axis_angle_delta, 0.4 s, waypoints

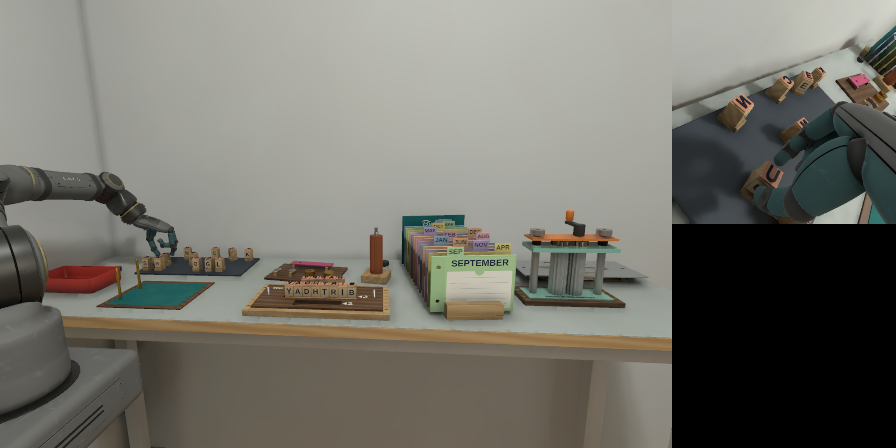R 592 112 44, 17 4 -99, 24 -97 0, 13, tips 13 21 104, 13 58 106, 5 36 62. Base. Camera -308 -474 292, 98 12 -18, 12 -99 -2

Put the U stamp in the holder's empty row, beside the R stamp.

position: 0.0 0.0 -0.5; rotation: 0.48 -0.85 -0.24 0.1; gripper: 1.2; thumb: 0.0 0.1 0.0; index: 0.0 -0.2 0.0; middle: 0.0 0.0 0.0
base: 0.0 0.0 0.0
